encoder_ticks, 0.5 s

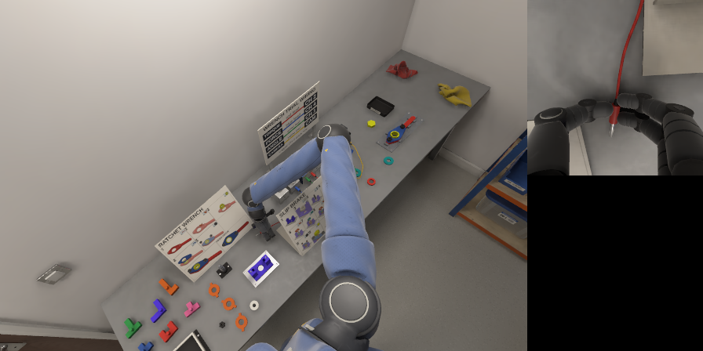R joints 81 61 -120 108 -54 -16 -26, 582 -443 801, 0 0 -100, -94 35 0, 5, tips 0 -14 157, 15 12 159, -15 14 159. Torso joints 868. Base. Camera 105 -117 2245, 40 -35 -85, -81 -57 -14
2968,2747,683,3277,1428,1869,1748,5,0,-14,157,15,12,159,-15,14,159,868,0,0,2048

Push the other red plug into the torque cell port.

2992,2756,683,3298,1406,1873,1760,0,0,0,148,15,0,152,-15,-1,152,871,0,0,2048
